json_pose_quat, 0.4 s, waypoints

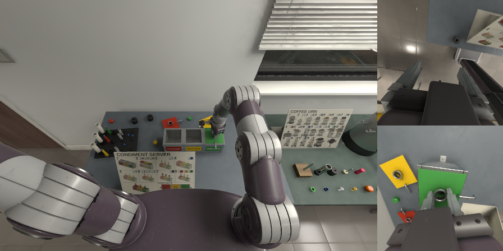R 529 -150 917, 4 3 -100, -95 -30 -4, 33. L 174 529 1109, 0 0 -100, 0 -100 0, 94. Base. Head 0 55. Camera 15 2 1740, 57 0 -82, 0 -100 0
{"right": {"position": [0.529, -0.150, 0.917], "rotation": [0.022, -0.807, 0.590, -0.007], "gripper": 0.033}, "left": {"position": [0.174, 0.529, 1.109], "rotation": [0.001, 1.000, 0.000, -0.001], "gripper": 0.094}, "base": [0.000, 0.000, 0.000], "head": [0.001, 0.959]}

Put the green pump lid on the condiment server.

{"right": {"position": [0.531, -0.147, 0.913], "rotation": [0.004, -0.808, 0.590, -0.004], "gripper": 0.028}, "left": {"position": [0.174, 0.529, 1.110], "rotation": [0.001, 1.000, 0.000, 0.000]}, "head": [0.004, 0.960]}
